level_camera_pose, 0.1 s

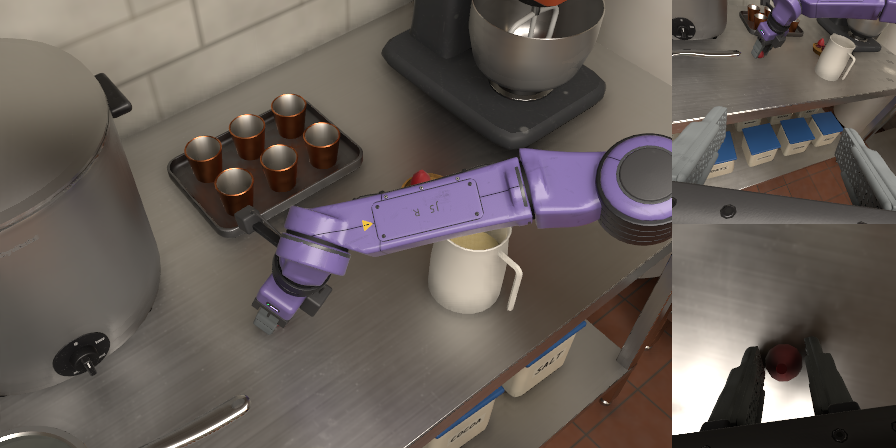R -105 807 535, -32 93 19, 50 0 87, 35. L 36 581 35, -10 38 92, 99 -8 15, 94. Camera 825, -2 76 65, 100 3 0
R474702384468593519550500587035 L509645259490538592599492515094

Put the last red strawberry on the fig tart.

R474702384468593519550500587032
